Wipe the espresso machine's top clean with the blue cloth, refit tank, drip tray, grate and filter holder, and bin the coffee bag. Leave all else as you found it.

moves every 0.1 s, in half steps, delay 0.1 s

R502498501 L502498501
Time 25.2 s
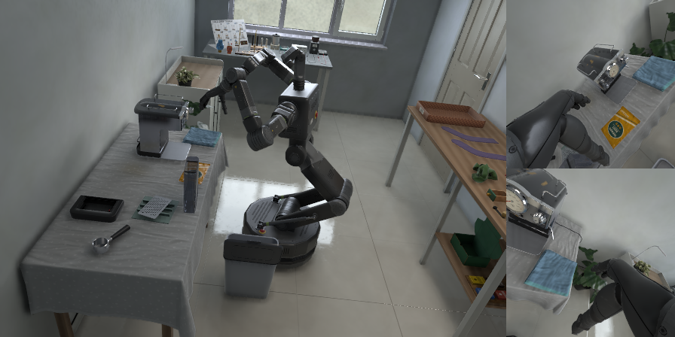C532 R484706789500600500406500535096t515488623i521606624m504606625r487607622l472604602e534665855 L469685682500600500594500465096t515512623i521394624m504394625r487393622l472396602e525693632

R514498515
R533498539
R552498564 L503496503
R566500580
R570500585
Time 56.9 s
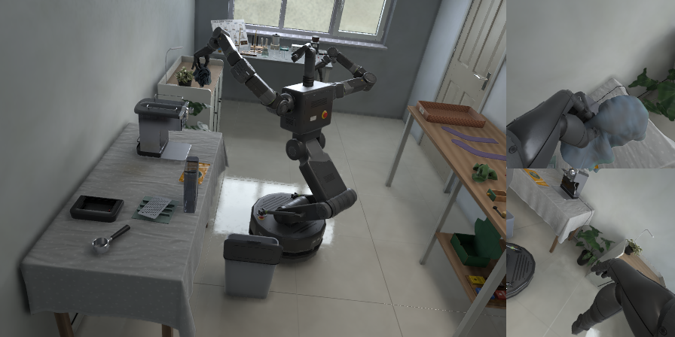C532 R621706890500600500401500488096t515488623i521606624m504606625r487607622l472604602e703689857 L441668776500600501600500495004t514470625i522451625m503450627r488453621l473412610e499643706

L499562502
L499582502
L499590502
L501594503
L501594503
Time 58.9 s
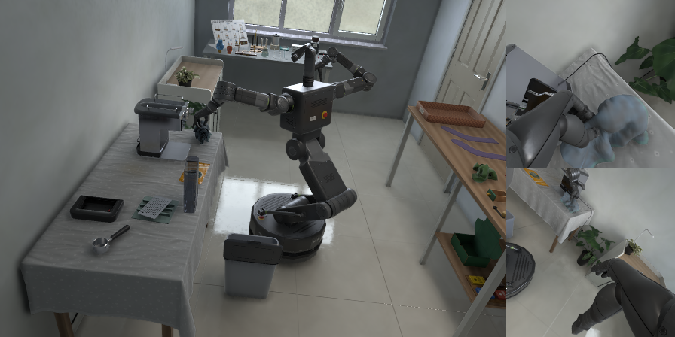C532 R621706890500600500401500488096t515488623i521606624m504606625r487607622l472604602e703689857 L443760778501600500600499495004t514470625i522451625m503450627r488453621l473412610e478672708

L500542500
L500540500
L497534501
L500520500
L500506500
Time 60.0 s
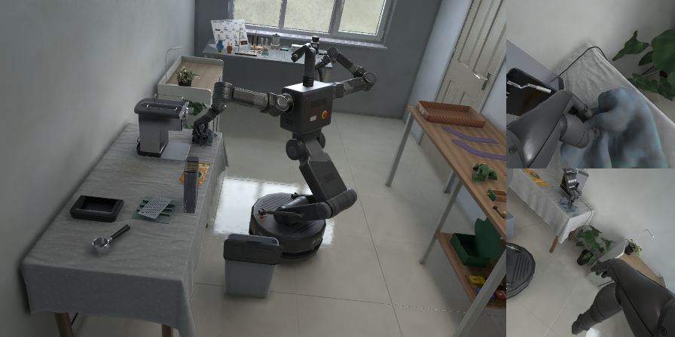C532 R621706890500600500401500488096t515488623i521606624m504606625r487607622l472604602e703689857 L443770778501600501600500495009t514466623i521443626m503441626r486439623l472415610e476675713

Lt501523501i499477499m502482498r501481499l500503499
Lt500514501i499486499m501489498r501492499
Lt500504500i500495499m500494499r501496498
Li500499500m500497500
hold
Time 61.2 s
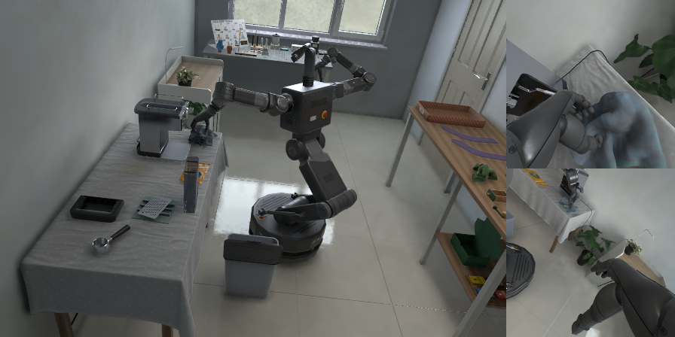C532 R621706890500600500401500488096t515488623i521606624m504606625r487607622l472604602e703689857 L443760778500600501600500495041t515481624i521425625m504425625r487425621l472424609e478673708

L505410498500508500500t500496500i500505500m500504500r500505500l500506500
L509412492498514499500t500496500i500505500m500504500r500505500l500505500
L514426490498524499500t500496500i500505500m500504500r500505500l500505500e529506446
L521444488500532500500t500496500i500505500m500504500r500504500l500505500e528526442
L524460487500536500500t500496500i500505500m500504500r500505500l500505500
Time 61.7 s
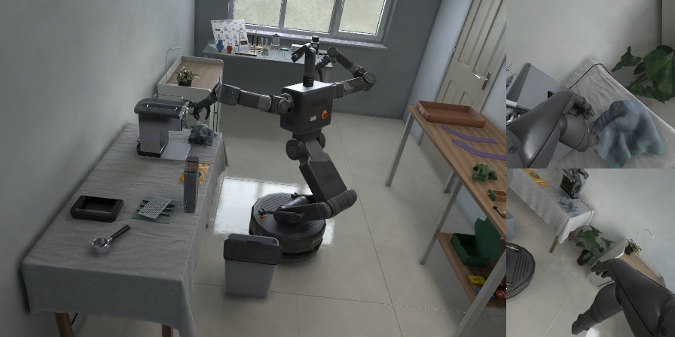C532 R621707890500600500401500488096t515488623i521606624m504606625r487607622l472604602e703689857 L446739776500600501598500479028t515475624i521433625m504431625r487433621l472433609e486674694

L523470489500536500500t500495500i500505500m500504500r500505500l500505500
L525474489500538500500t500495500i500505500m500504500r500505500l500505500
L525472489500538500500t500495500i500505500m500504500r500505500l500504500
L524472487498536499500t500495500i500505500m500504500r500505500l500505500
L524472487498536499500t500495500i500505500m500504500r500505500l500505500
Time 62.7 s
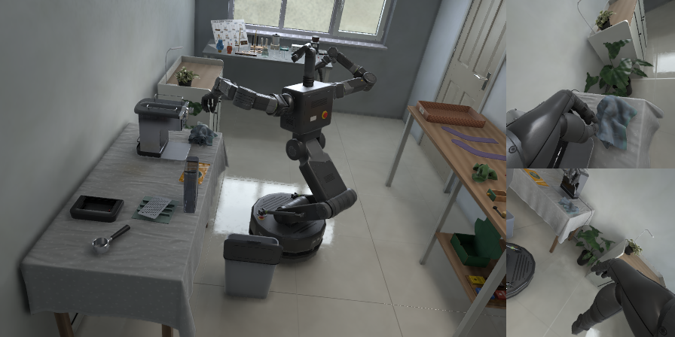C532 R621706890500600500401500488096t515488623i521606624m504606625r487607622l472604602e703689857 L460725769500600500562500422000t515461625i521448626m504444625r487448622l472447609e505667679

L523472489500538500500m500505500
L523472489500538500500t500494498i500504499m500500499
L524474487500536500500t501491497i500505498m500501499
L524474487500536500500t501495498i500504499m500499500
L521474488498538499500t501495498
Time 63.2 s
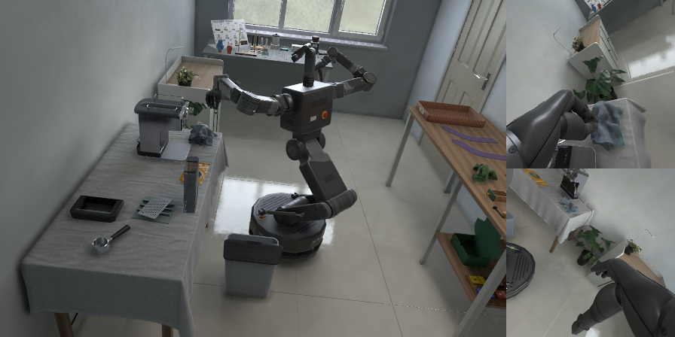C532 R621706890500600500401500488096t515488623i521606624m504606625r487607622l472604602e703689857 L466718766500600500536501407000t515458624i521448626m504447624r487449621l472447609e508671675

L521474488498538499500
L523476489500536500500
L523474489500536500500
L523474489498536499500
L521474488498536499500
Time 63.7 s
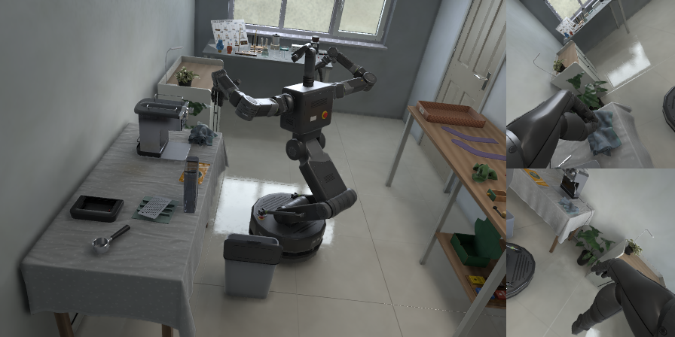C532 R621706890500600500401500488096t515488623i521606624m504606625r487607622l472604602e703689857 L473711762499600500499500400000t515457624i521448626m504447625r487449621l472447609e507677673

L520476490501534498500
L516480491501528498500
L513486494498522499500t500496499
L505492498i500503499
L502496501
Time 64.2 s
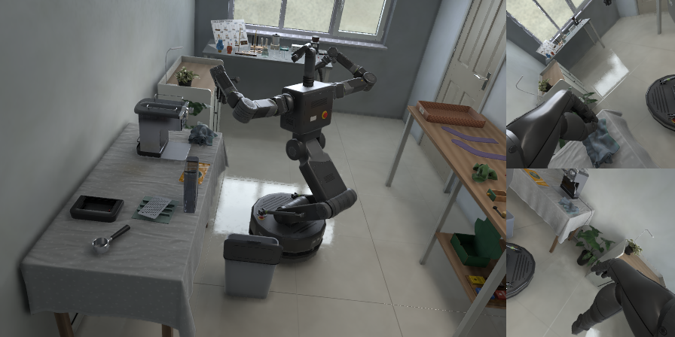C532 R621706890500600500401500488096t515488623i521606624m504606625r487607622l472604602e703689857 L477706760500600500476500403000t514458624i521448626m504447625r487449621l472447609e505680674

L499500502500500500500
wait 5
L499500504
hold
hold
Lt501496499i499504498
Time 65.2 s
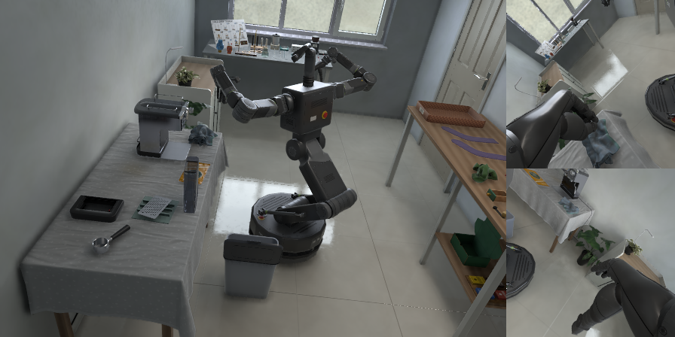C532 R621706890500600500401500488096t515488623i521606624m504606625r487607622l472604602e703689857 L477706760500600500476500403000t514457624i522448626m504447625r487449621l472447609e505680674

hold
B502501503
B509505513
L495500502i500504499 B519511528
B528517542
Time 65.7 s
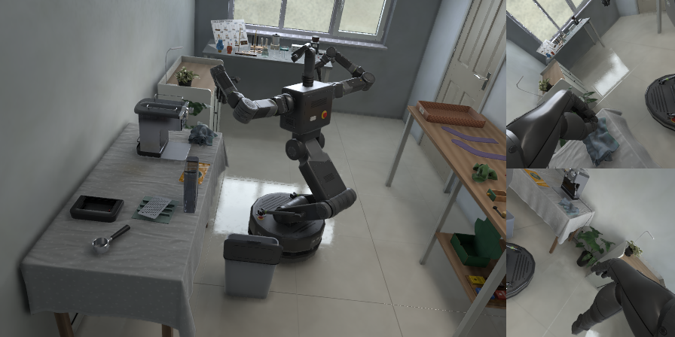C532 R614706892499600500401499484096t515488623i521606624m504606625r487607622l472604602e695689863 L475706756499600500480500402000t515457624i521448626m504447625r487449621l472447609e504680672

B536522552
B543527562
B546530568
B547531572
B548531572
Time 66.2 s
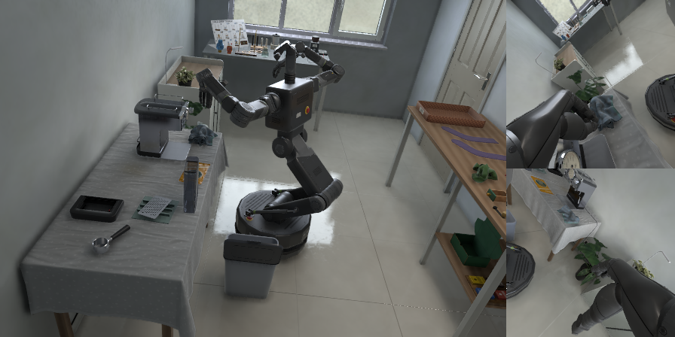C532 R555707898500600500408500461096t515488623i521606624m504606625r487607622l472604602e643689888 L453706733500600500504500400000t515457624i522448626m504447625r487449621l472447609e503680658

Li499503499 B545529568
B542527563
B537523555
B530519544
B521513532
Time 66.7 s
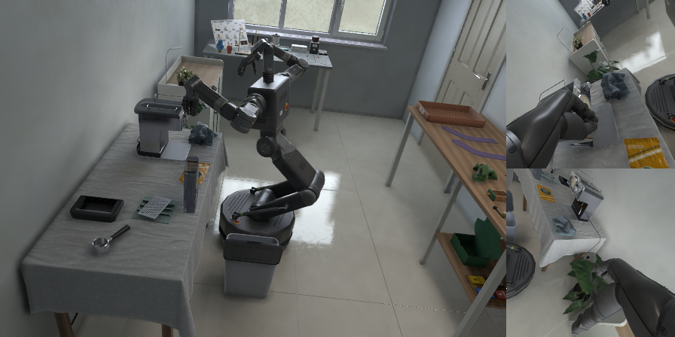C532 R501707890500600500419500441096t515488623i521606624m504606625r487607622l472604602e590689901 L438707706500600500527500404000t515457624i521447626m504447625r487449621l472447609e505680644

B511507517
L509494503
hold
hold
hold
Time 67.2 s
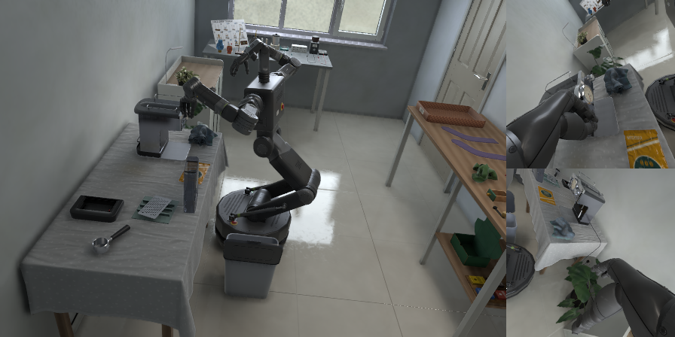C532 R496706888500600500421500439096t515488623i521606624m504606625r487607622l472604602e583689901 L439706703499600500529500404000t515457624i521447626m504447625r487449621l472447609e506680643

hold
hold
Lt500497499
hold
hold
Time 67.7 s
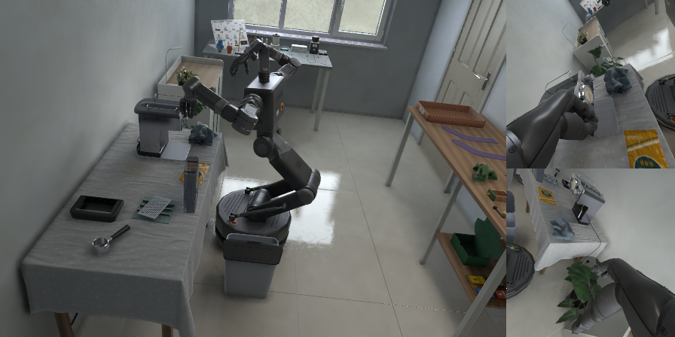C532 R496706888500600500421500439096t515488623i521606624m504606625r487607622l472604602e583689901 L438706702500600500530500404000t514457624i521447626m504447625r487449621l472447609e506680643

R474502478494504498500t500505501i500495501m500495500r500495500l500497502 L478492520500498506500
R446502454486510497500 L457486540502494513500
R428504439482514496500t500504501i500495501m500495500r500495500l500497502 L437482554503492516500
R423504434480516495500t500506500i500494500m500495500r500495500l500496502 L430480563504492520500
R423506429480516495500t500506500m500495500r500495500 L427478566505492523500
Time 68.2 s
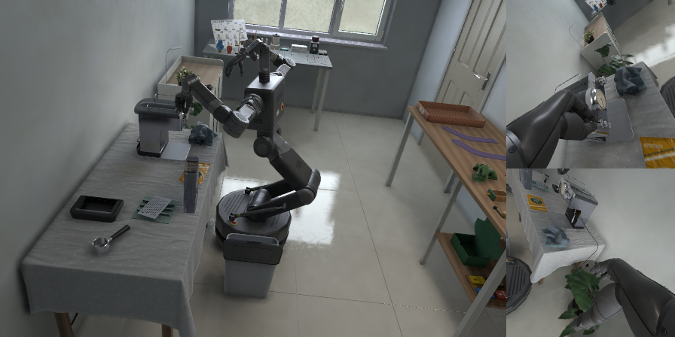C532 R485707878502600490416496445092t515493624i521600626m504601625r488601622l472601604e574691905 L428703711490600501533504406000t514457624i521448626m504447625r487449621l472447609e496685643

R425504430480516495500t500505500i500496500m500495500r500495500l500497501 L429476566505492523500e358604557
R423504429478516497500t500505500i500495500m500495500r500495500 L424476569503490522500
R422504431478518497500t500506500i500495500m500495500r500495500 L427474572502490524500
R424506432478518497500i500496500m500495500r500495500l500496502 L432474570502490524500
R427504429478518497500t500505500i500495500m500495500r500495500l501491504e413522500 L436476565503492522500
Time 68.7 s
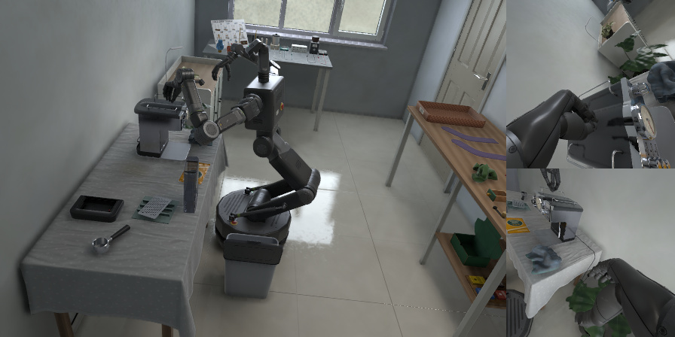C532 R462709856504595469408491462073t515503624i521590625m504592625r488592622l472596606e544702911 L406696731468595502540515410000t514457624i521448626m504447625r487449621l472447609e459707660

R429504429478518497500t500505500i500495500m500495500r500495500l501486503e418514493 L446480551502494518500
R427504429479518495500t500505500i500495500m500495500r500495500l501491502 L459486539503496516500
R427504429478518497500t500505500i500495500m500495500r500495500l500496500 L478490520
R427506429480518497500t500505500i500495500m500495500r500495500l500497500
R427504429480518497500t500504500i500495500m500495500r500495500 L503496499499498502500
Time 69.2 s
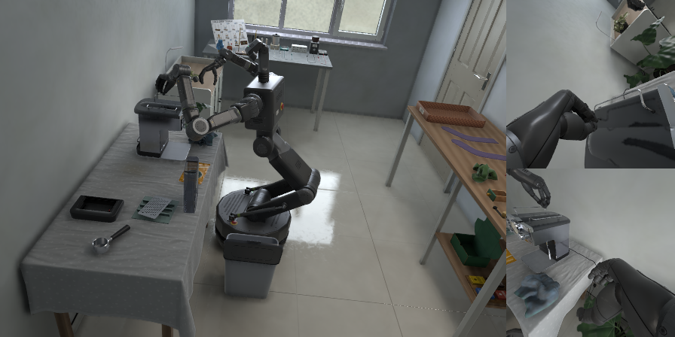C532 R442710836502587451403490479058t515511624i521582625m504584625r488584622l473583610e521707907 L396693740458591502541521411000t514457624i521448626m504447625r487449621l472447609e451708668

R427504429478518497500t500504500i500495500m500495500r500495500l500497500
R428506431478518497500t500504500i500495500m500495500r500495500l500497500
R428506431479518495500t500504500i500495500m500495500r500495500l500497500
R427506429479518495500t500504500i500495500m500495500r500495500l500497500
R427506430478520497500t500504500i500495500m500495500r500495500l500497500e433514456
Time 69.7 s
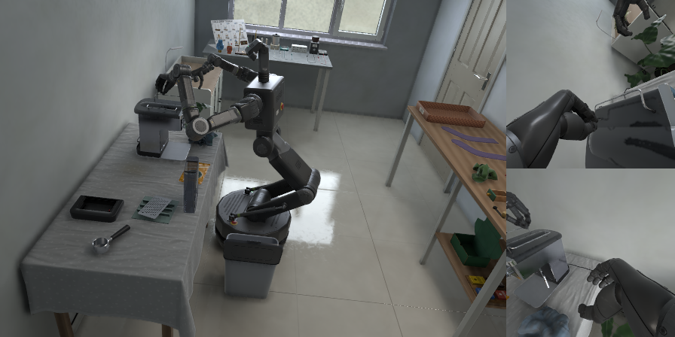C532 R422711816497576435400492496044t515517624i521574625m504576625r488576622l473578610e500712897 L396693739458591502542521412000t514457624i521448626m504447625r487449621l472447609e451707668

R428506431478520497500t500504500i500495500m500495500r500495500l500497500e437514451
R428506431478518497500t500504500i500495500m500495500r500495500l500497500e438516445
R429504429478518497500t500504500i500495500m500495500r500495500l500497500
R428508431478518497500t500504500i500495500m500495500r500495500l500496500
R428506431480518497500t500504500i500494500m500495500r500495500l500496500
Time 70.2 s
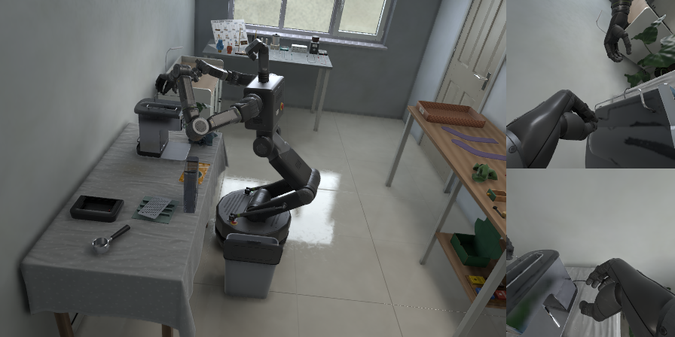C532 R402713796488562422401498513030t515522624i521567626m504568625r488568622l473573610e484716881 L396693739458591502542521412000t514457624i521448626m504447625r487449621l472447609e451707668

R428506431480518495500t500504500i500494500m500495500r500495500l500496500
R428506431480518495500t500504500i500494500m500495500r500495500l500495500
R430506434480518497500t500505500i500494500m500495500r500495500l500495500
R441506444484514497500t500505500i500494500m500495500r500495500l500494500e465504431
R454504457486512497500t500505500i500494500m500495500r500495500l500494500e473500444
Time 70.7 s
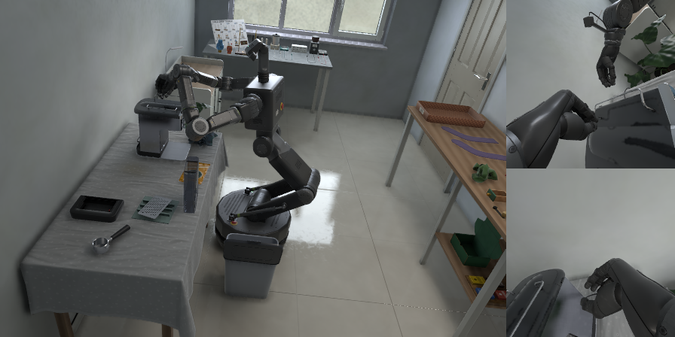C532 R384714776479548415404506527015t516529624i521557626m504560625r488560622l472565610e472719861 L396693739458591502542521412000t514457624i521448626m504447625r487449621l472447609e451707668

R472500478t499505500i500494500m500495500r500495500l500494500
R490498492t499505500i500495500m500495500r500495500l500494500
R498496499t500505500m500495500r500495500l500494500
R502498501498502499500t500505500m500495500r500496500l500494500 Li500504499
Rt500505500r500497500
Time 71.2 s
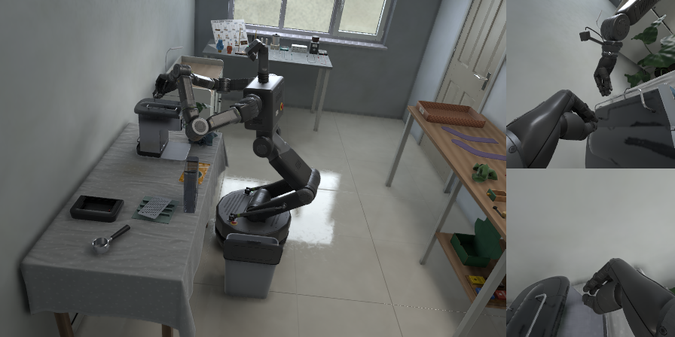C532 R379715773476545414405507530000t515537624i521551626m504552626r488552622l472555610e470719856 L396693739458591502542521412000t514457624i521448626m504447625r487449621l472447609e450708669

Rt500505500 Lt501496499
Rt500505500
Rt501511496i500494497m500497498
Rt502519492i499489495m500495497
Rt503524488i499486493m500493496
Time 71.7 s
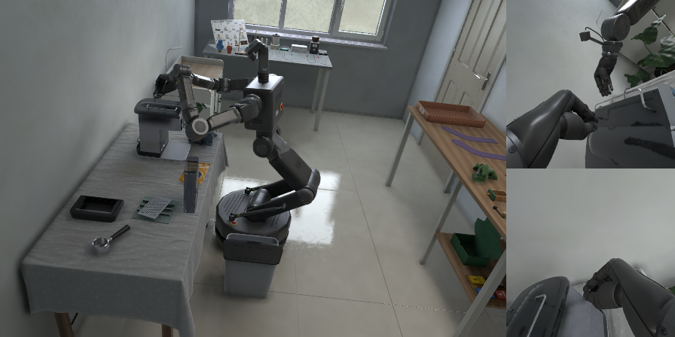C532 R379715773476545414405508530000t515542624i521551626m504550625r488551622l472553610e470719856 L396693739458591502542521412000t514457624i522448626m504447625r487449621l472447609e450708668

R504496501t503520491i498487495m500495498
R506494502t502510496i498493497m500497499 L506496502
Rt501500500i498498499m501500500 L508496503
R505496504t501498500i501498499
Rm500501500
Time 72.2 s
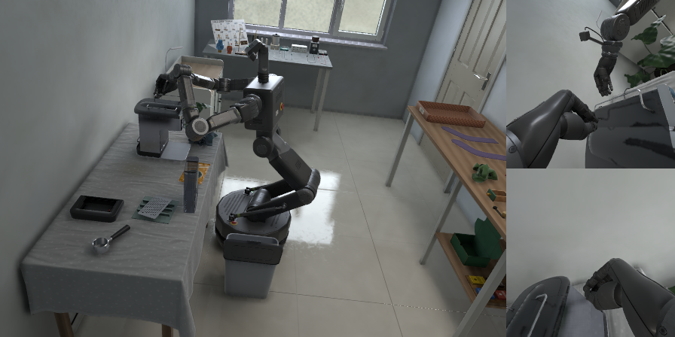C532 R380714773476545414405508530000t514543623i522552626m504549625r488551622l472553610e470719857 L397693739458591502542521412000t514457624i522448626m504447625r487449621l472447609e450707668

hold
R502498501m499500500 L501502503
R499504496491500501500m500499500 L496516507t501497499
R499508491483498500500 L489530513
R498514489477498500500 L485540518
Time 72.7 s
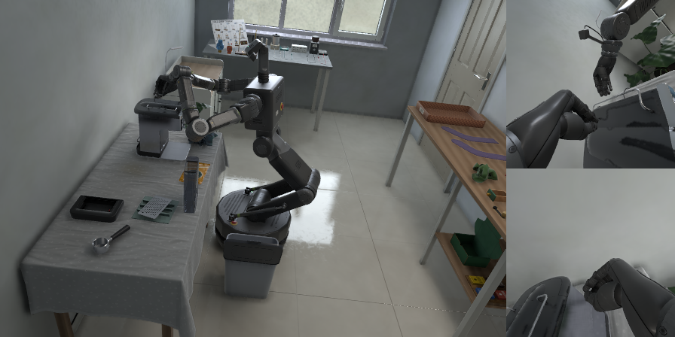C532 R379715772476541412405509530000t514542623i522551625m504549625r488551622l472553610e470720856 L396696740458591502542521412000t514457624i522448626m504447625r487449621l472447609e451708668

R496514486472498501500 L485544518t501496498
R495518484470496500500 L491538514
R495516484470496500500 L495530509
R496512480475498500500 L501524504t501497499
R495506477481500500500 L501518503
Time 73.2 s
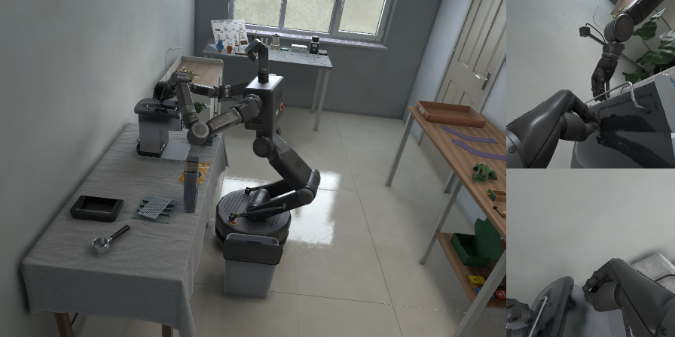C532 R378719767479516404404516523000t514542623i522551625m504549625r488551622l472553610e473731851 L392706743457590502542521412000t514458624i521449626m504447625r487449621l472447609e452714668

R496500475 L502514501t502488496i499507497m500503499
R495500477 L502514501t504472486i498516492m500507496
R496498486500500500500 Lt507459474i498524486m500511494
Lt508461475i497526486
Lt508466477i496525487
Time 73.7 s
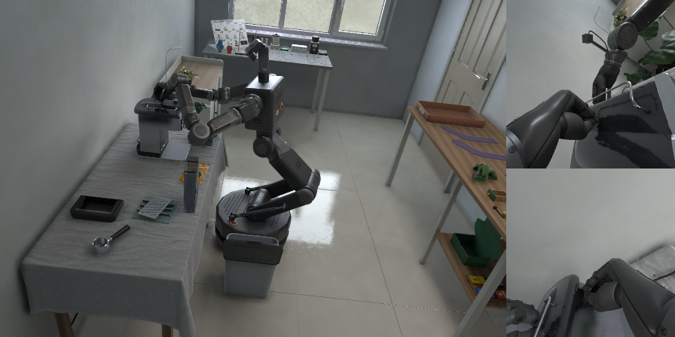C532 R376719762479512403404518523000t514542623i522551625m504549625r488551622l472553610e472732846 L392706744457590503541523412000t513448620i521449625m502448624r487449621l472447609e453714668

Ri499497500
Rt501502500 Lt508470479m503510495
Lt508471480i497523487m503509495
Lt507475484i497521489m503508496
Lt505481488i498517492m502507497
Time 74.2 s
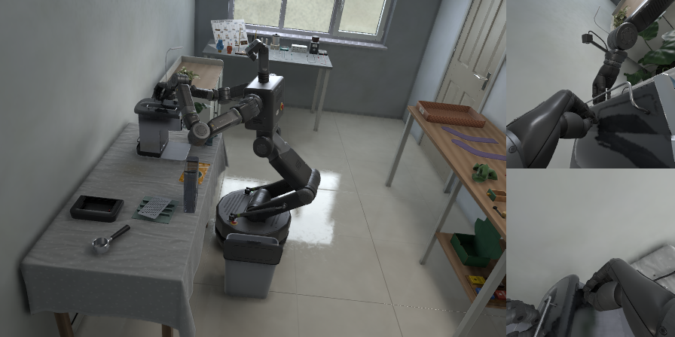C532 R376719762479512403404518523000t514542624i521551626m504549625r488551622l472553610e472732846 L392706744457590503541523412000t513446620i522450625m503447624r487449621l472447609e453714668

Lt503488492i499513495m501505498
Lt502496496i500508497m501503499
Lt500504500i500503499m501501500
Lt499508501i499499500m500499500
L503518499t499506501
